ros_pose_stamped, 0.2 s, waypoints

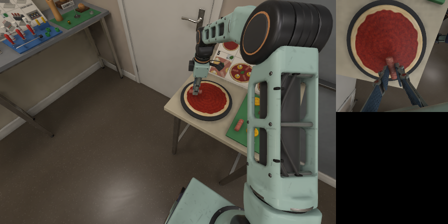R 502 359 78, -2 -1 -100, -87 -50 2, 21. Base. Camera -21 176 672, 46 31 -83, 56 -83 0
pose: {position: {x: 0.5015, y: 0.3590, z: 0.0775}, orientation: {x: 0.865, y: -0.502, z: -0.005, w: 0.008}}
gripper: {position: 0.0207}
base: {forward: 0.0000, left: 0.0000, turn_left: 0.000}

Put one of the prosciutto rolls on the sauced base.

pose: {position: {x: 0.5025, y: 0.3614, z: 0.0612}, orientation: {x: 0.865, y: -0.502, z: -0.003, w: 0.003}}
gripper: {position: 0.0182}
